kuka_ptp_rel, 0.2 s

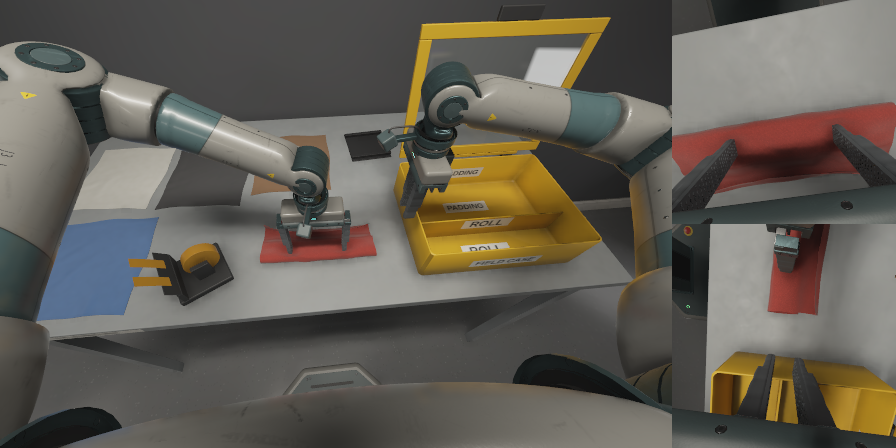R joints 81 47 -78 127 -92 98 -9, 484 -208 999, 0 0 -100, 100 -3 0, 25. L joints 95 14 -115 114 -96 66 -81, 473 7 879, 0 0 -100, 4 100 0, 128. Torso joints 744. Base. Head -6 54. Camera 128 -9 1459, 58 -6 -82, -10 -100 0

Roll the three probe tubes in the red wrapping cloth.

L: PTP_REL {A1 -0.05, A2 -0.03, A3 -0.05, A4 1.49, A5 -0.74, A6 0.15, A7 1.67}
